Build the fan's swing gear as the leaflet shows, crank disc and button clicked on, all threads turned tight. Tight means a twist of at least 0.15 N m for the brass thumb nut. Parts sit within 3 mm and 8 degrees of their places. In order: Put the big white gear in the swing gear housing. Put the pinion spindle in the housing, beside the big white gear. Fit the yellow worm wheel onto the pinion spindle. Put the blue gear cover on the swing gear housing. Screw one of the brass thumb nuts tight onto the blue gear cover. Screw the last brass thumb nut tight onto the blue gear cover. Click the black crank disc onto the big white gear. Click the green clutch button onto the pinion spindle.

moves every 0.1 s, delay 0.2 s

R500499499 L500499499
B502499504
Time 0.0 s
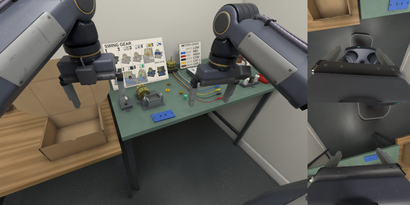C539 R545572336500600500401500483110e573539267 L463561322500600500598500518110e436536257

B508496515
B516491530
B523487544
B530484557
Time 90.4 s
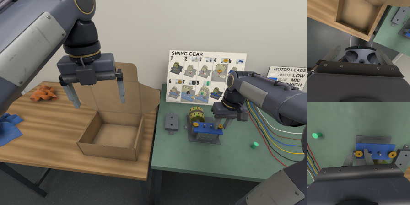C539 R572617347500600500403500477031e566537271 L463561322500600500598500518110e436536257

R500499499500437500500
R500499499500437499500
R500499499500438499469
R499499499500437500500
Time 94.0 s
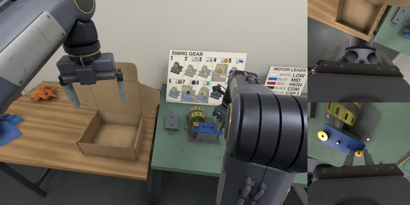C539 R572617346500600500584500555031e538536279 L463561322500600500598500518110e436536257

R500499499500437500500
R499499499500438500500
R500499499500437500500
R500499499500438500500
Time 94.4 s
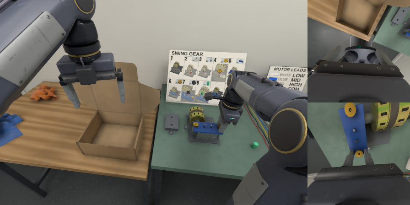C539 R572617347500600500510500599031e554535274 L463561322500600500598500518110e436536257

R500499499500438500500
R499499499500438500500
R499499499500437500500
R499499499500438500500
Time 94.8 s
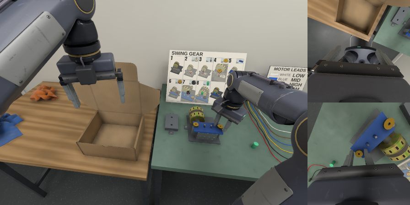C539 R572617347500600500428500570031e562536272 L463561322500600500598500518110e436536257

R500499499500437500500
R500500499500438500500
R500500499500437500500
R500499499500437500500e501500500
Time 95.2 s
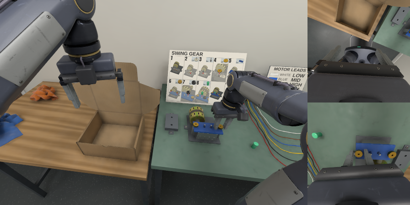C539 R572617347500600500401500488031e565537271 L463561322500600500598500518110e436536257

R500499499500438500500
R499499499501436500500
R499499499501437500469
R499499499500436500500
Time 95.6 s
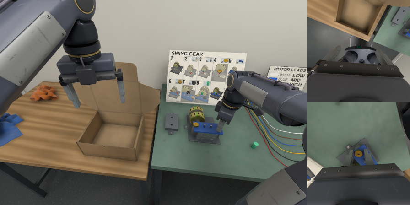C539 R573617347500600500447500415031e567537271 L463561322500600500598500518110e436536257

R500499499500441499500
R500500499500461499500
R500500498500484500500
hold
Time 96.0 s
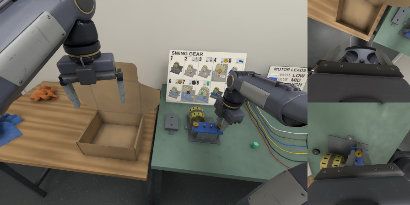C539 R572617347500600500529500404022e568537271 L463561322500600500598500518110e436536257

hold
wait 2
R500500498500525500500
R500500498500550500500
R500500498500564500500e494498501
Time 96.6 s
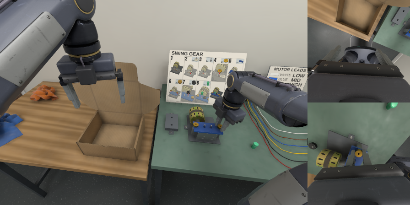C539 R572617347500600500535500406022e568538271 L463561322500600500598500518110e436536257

R500500498500565500500
R500500498500564500500
R500500498500565500500
R500500498500565500500
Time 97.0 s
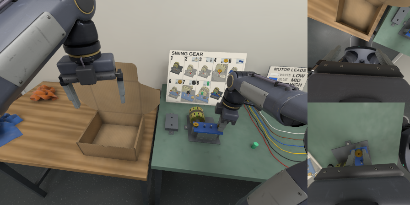C539 R572617347500600500450500413022e567537271 L463561322500600500598500518110e436536257

R500500498500565500500
R500500498500565500500
R500500498500565500500e492499501
R500500498500564500500
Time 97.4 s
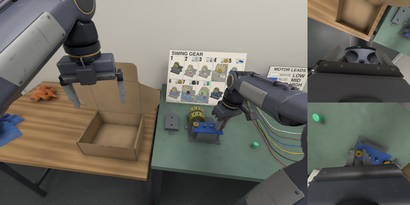C539 R572617347500600500403500475022e566537271 L463561322500600500598500518110e436536257

R500500498500564500500
R500500498500565500500
R500500498500564500500e487497502
R500500498500565500500
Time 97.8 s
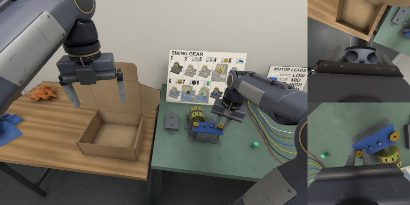C539 R573617347500600500420500560022e563536272 L463561322500600500598500518110e436536257

R500500498500564500500
R500500498500565500500e477498505
R500500498500565500500
R500500498500563500500
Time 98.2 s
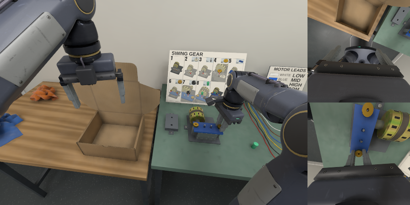C539 R573617347500600500497500600022e557536273 L463561322500600500598500518110e436536257

R500500498500564499500
R500500498500564499500
R500499498500563500500
R500499498500564500500
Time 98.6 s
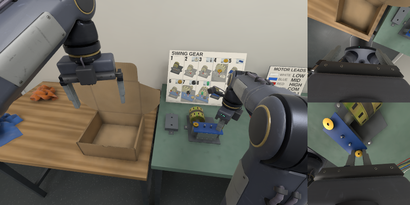C539 R572617347500600500577500563022e545535277 L463561322500600500598500518110e436536257

R500499498500556500510e458515522
R500499498500514499500
R500499498499469499500
R500500498499442500500
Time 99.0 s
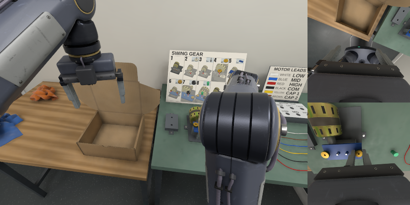C540 R573617347500600501598500479022e527540285 L463561322500600500598500518110e436536257

R500499499500437500500
R500499500500438500500
R499499499500438500500
R500499499500438500500
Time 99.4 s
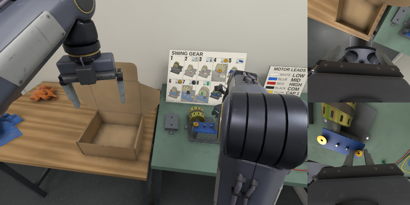C539 R573617346500600500589500545032e538536279 L463561322500600500598500518110e436536257

R500499499500437500500
R500499499500437500500
R500499499500438500500
R500500499500438500500
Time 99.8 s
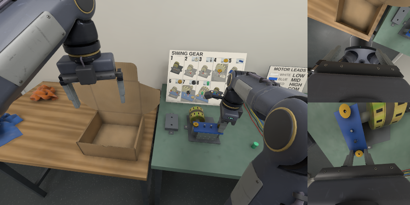C539 R572617347500600500510500600032e556535273 L463561322500600500598500518110e436536257

R499500499500438500500
R499499499500437500500
R500499499500438500500
R500499499500438500500
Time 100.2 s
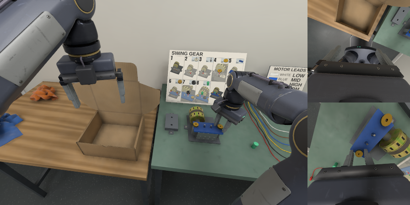C539 R572617347500600500436500577032e562536272 L463561322500600500598500518110e436536257

R500499499500438500500
R499499499500436500500
R499500499500437500500
R499500499500438499500e500500500
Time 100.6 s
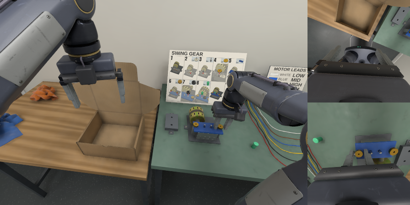C539 R573617347500600500400500499032e566537271 L463561322500600500598500518110e436536257

R500499499500438499500
R499499499500436500500
R500499499500438500469
R500499499500438500500
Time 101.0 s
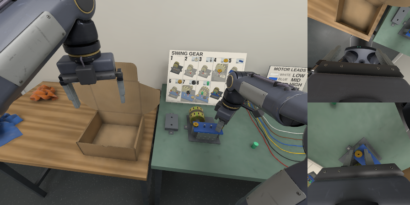C539 R572617347500600500439500421032e566537271 L463561322500600500598500518110e436536257

R500499499500445500500
R500499499500487500500
R500499498500532500500
R500499498500558500500
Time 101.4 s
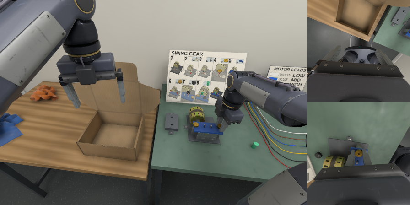C539 R572617347500600500520500402022e568537271 L463561322500600500598500518110e436536257

R500499498500564500500e494498501
R500499498500566500500
R500499498500564500500
R500499498500565500500
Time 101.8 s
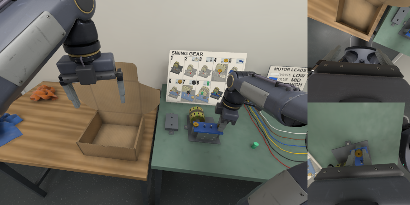C539 R572617347500600500459500409022e567537271 L463561322500600500598500518110e436536257

R500499498500564500500
R500499498500565500500
R500499498500565500500
R500499498500565500500e491498501
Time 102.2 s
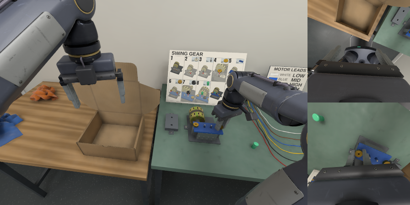C539 R572617347500600500403500475022e566537271 L463561322500600500598500518110e436536257

R500499498500565500500
R500499498500565500500
R500499498500565500500
R500499498500564500500e484498503
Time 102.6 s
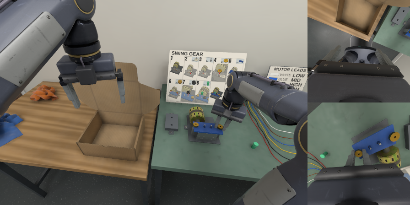C539 R572617347500600500420500560022e563536272 L463561322500600500598500518110e436536257

R500499498500565500500
R500499498500565500500
R500499498500565500500
R500499498500564500500e464500511
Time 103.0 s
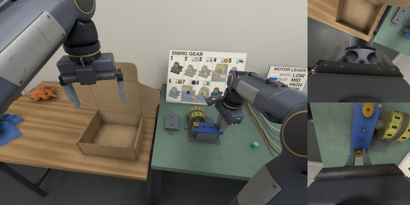C539 R572617347500600500497500600022e557536273 L463561322500600500598500518110e436536257

R500499498500564499500
R500499498500564499500
R500499498500565500500
R500499498500563500500
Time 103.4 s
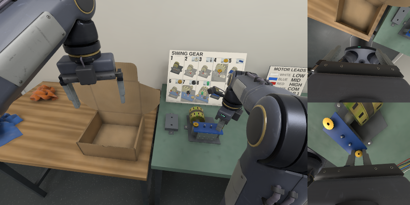C539 R572617347500600501577500564022e544536277 L463561322500600500598500518110e436536257

R500499498499560500500
R500499498499540500500
R500499498500517499500
hold
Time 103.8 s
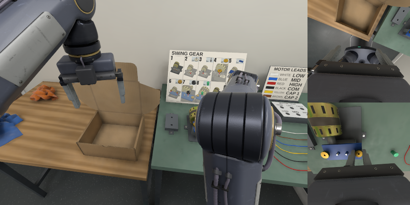C539 R573617347500600501598500482022e528540285 L463561322500600500598500518110e436536257

hold
R500499498499475500510
R500499498499450500500
R500499498500439500500
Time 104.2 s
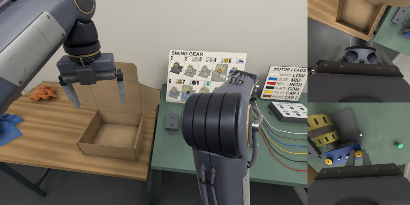C539 R572617347500600501595500468022e525541286 L463561322500600500598500518110e436536257

R500499498500436500500
R499499499500436500500
R500499500500437499500
R500499500500437500500
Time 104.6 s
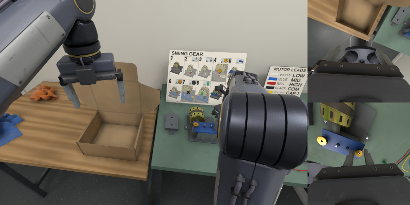C539 R573617346500600500590500544032e538536279 L463561322500600500598500518110e436536257

R500499499500438500468
R500499499500437500500
R499499499500446500500
R499499499500487500500
